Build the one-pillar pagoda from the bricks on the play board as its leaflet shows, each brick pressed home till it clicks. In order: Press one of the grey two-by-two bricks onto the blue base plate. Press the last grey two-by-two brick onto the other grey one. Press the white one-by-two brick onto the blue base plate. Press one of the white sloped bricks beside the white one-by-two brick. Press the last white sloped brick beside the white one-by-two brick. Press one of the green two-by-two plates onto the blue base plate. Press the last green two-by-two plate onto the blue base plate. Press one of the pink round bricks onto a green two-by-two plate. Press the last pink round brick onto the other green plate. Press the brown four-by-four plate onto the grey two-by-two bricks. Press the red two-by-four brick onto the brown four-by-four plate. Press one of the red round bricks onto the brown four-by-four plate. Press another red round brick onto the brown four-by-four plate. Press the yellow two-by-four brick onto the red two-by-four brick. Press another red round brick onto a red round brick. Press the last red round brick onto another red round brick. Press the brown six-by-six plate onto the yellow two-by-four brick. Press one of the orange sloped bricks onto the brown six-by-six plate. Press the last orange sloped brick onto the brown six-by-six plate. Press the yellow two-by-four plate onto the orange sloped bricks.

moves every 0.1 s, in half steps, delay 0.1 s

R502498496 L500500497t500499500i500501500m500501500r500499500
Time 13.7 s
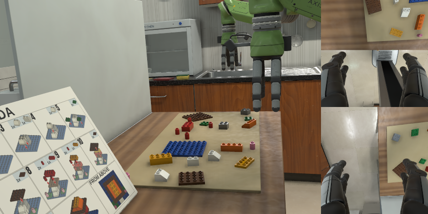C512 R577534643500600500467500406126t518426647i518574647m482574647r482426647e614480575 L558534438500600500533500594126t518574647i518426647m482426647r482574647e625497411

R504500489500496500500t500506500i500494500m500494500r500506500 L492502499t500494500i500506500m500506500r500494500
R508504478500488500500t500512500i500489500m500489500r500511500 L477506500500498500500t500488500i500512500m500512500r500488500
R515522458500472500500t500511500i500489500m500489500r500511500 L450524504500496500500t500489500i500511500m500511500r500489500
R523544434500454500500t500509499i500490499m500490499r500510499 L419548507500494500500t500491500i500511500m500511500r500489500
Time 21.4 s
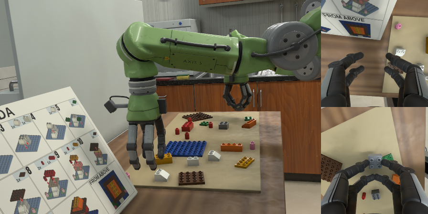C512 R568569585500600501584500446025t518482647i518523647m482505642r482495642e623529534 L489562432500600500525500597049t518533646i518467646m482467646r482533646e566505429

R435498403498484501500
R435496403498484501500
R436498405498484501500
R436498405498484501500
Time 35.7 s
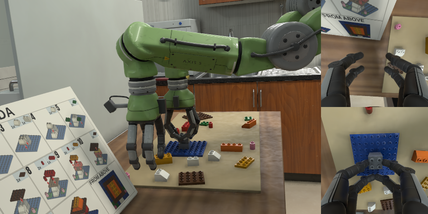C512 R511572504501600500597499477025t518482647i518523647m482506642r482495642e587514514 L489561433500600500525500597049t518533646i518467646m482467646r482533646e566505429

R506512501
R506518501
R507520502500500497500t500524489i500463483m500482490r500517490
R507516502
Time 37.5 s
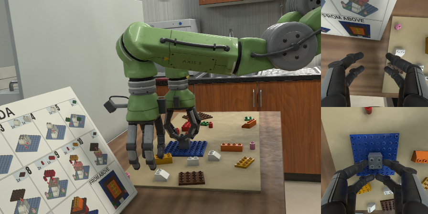C512 R511571504501600501597499477035t519476647i518528647m482512643r482489643e587514514 L489562433500600500525500597049t518533646i518467646m482467646r482533646e566505429

R501478502t500484500i500516500m500525503r500474504
R503484500t500487500i500514500m500521502r500478502
R505488491500498500500i500508500m500514501r500486501
R507488477500496500500i500501500r500492500
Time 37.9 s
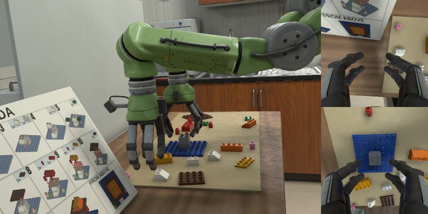C512 R512567503501600501597499477068t519459647i518544647m482538647r482462646e587514513 L489562433500600500525500597049t518533646i518467646m482467646r482533646e566505429

R510492454500492500500i500498500
R513500432500488500500
R517508411498484501500
R518512400498482501500
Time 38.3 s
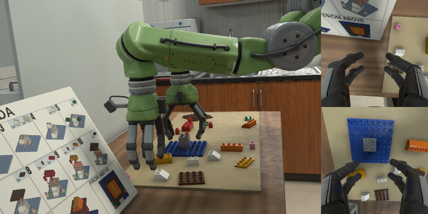C512 R514567489501600501599500486068t519459647i518543647m482541647r482459646e588513508 L489561433500600500525500597049t518533646i518467646m482467646r482533646e566505429

R517514408498482501500
R516516422498486501500
R512518447498492501500
R510516470498494501500
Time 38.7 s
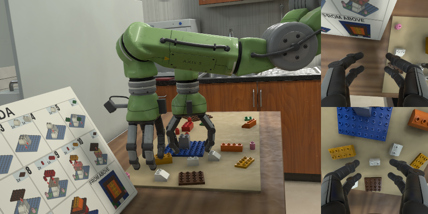C512 R516571472500600501600500496068t519459647i518542647m482541647r482459646e588512500 L489562432500600500525500597049t518533646i518467646m482467646r482533646e566505429

R506508488
hold
R501498502
hold
R501502502t500503500i500497500m500497500r500503500
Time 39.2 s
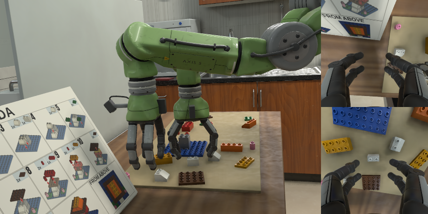C512 R517572470500600500600500498068t519459647i518542647m482541647r482459646e588511500 L489561433500600500525500597049t518533646i518467646m482467646r482533646e566505429

R500518503500502500500t500508500i500492500m500492500r500508500
R498532504500504500500t500512500i500488500m500488500r500512500
R500528503t500512500i500488500m500488500r500512500
R501516502t500512500i500488500m500487500r500512500
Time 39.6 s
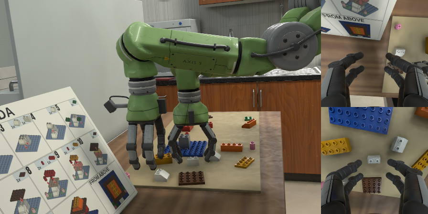C512 R516578470500600500600500496045t518470647i518532647m482530647r482469646e587511499 L489562433500600500525500597049t518533646i518467646m482467646r482533646e566505429

Rt500512500i500487500m500487500r500512500
Rt500512500i500487500m500488500r500512500
Rt500505500i500494499m500494499r500505500
Rt500499499i500499499m500495499r500505500
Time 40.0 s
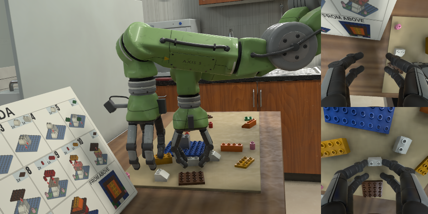C512 R516579470500600500600500496027t519480648i518523648m482518647r482481647e588511499 L489561433500600500525500597049t518533646i518467646m482467646r482533646e566505429

Rt500509497i500488496m500491497r500507498
Rt500520492i500472489m500477490r500522490
R502496503t500530486i500460479m500467480r500533481
R502492503t500531484i500456475m500471481r500529481
